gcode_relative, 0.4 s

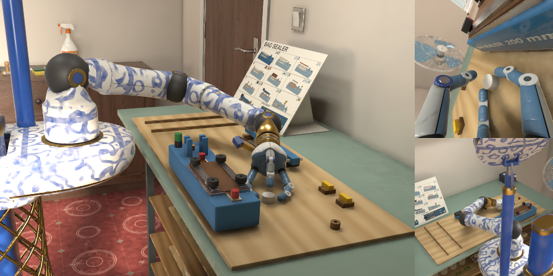R 457 -380 36, -40 -86 -32, 13 29 -95, 41, tips 0 -23 146, 29 14 146, -26 14 146. Base. Camera 13 -1195 470, 32 89 -32, 94 -33 2

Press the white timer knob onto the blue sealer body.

G91 G1 X4.2 Y10.1 Z16.7 A0.0 B0.0 C0.0 S55.1
M100 (index) 2.3 3.5 0.7
M100 (middle) -1.6 1.5 -0.3
